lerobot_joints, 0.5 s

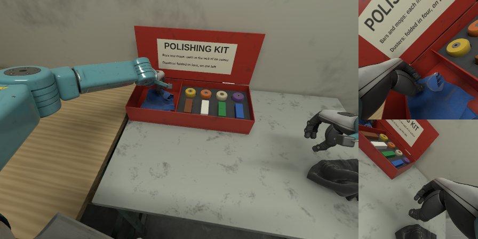R joints 76 56 -74 112 54 -64 44, 530 -228 953, 0 0 -100, 97 26 0, 27, tips 15 26 125, 21 68 125, 4 68 125. L joints 78 40 -88 70 40 -48 63, 671 309 863, 11 2 -99, -97 -20 -11, 0, tips 15 -42 123, 22 -55 125, 5 -54 124. Torso joints 304. Base. Head 20 49. Camera 143 27 1356, 62 23 -75, 34 -94 0
{"right_j1.pos": 76.4, "right_j2.pos": 56.5, "right_j3.pos": -74.2, "right_j4.pos": 112.0, "right_j5.pos": 54.1, "right_j6.pos": -64.3, "right_j7.pos": 43.8, "right_grip.pos": 28, "right_thumb_x.pos": 15.1, "right_thumb_y.pos": 25.8, "right_thumb_z.pos": 124.6, "right_index_x.pos": 20.9, "right_index_y.pos": 68.0, "right_index_z.pos": 125.3, "right_middle_x.pos": 4.1, "right_middle_y.pos": 67.7, "right_middle_z.pos": 125.2, "left_j1.pos": 78.3, "left_j2.pos": 40.0, "left_j3.pos": -88.4, "left_j4.pos": 70.2, "left_j5.pos": 40.2, "left_j6.pos": -47.8, "left_j7.pos": 63.0, "left_grip.pos": 0, "left_thumb_x.pos": 15.4, "left_thumb_y.pos": -42.2, "left_thumb_z.pos": 123.0, "left_index_x.pos": 21.6, "left_index_y.pos": -55.5, "left_index_z.pos": 125.2, "left_middle_x.pos": 4.5, "left_middle_y.pos": -53.7, "left_middle_z.pos": 124.3, "t1.pos": 303.6, "forward.pos": 0.0, "left.pos": 0.0, "turn_left.pos": 0.0, "pan.pos": 20.2, "tilt.pos": 48.7}

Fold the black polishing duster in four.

{"right_j1.pos": 76.4, "right_j2.pos": 56.5, "right_j3.pos": -74.2, "right_j4.pos": 112.0, "right_j5.pos": 54.1, "right_j6.pos": -64.3, "right_j7.pos": 43.8, "right_grip.pos": 28, "right_thumb_x.pos": 15.2, "right_thumb_y.pos": 26.7, "right_thumb_z.pos": 124.1, "right_index_x.pos": 20.9, "right_index_y.pos": 68.0, "right_index_z.pos": 125.2, "right_middle_x.pos": 4.1, "right_middle_y.pos": 67.6, "right_middle_z.pos": 125.2, "left_j1.pos": 77.7, "left_j2.pos": 40.6, "left_j3.pos": -88.1, "left_j4.pos": 71.3, "left_j5.pos": 37.7, "left_j6.pos": -47.2, "left_j7.pos": 65.1, "left_grip.pos": 19, "left_thumb_x.pos": 15.3, "left_thumb_y.pos": -28.6, "left_thumb_z.pos": 124.0, "left_index_x.pos": 20.7, "left_index_y.pos": -64.0, "left_index_z.pos": 125.2, "left_middle_x.pos": 4.4, "left_middle_y.pos": -64.3, "left_middle_z.pos": 125.2, "t1.pos": 303.6, "forward.pos": -0.1, "left.pos": 0.0, "turn_left.pos": 0.0, "pan.pos": 20.2, "tilt.pos": 48.7}
